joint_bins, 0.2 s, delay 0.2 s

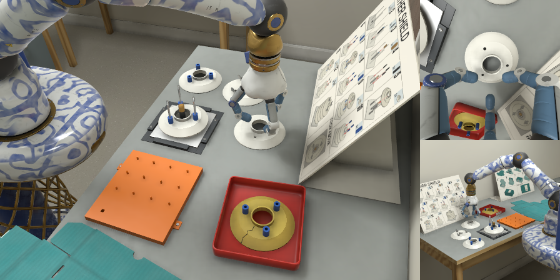R joints 8 52 43 79 -38 63 37, 590 157 50, 1 -1 -100, 100 7 1, 47, tips 0 -31 133, 27 16 133, -27 16 133. Torso joints 526. Base. Camera 729 -473 614, -28 67 -69, 94 34 -6

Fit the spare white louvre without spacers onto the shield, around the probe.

126 129 127 127 128 129 131 83 128 128 128 128 128 128 128 128 128 128 128 128 128
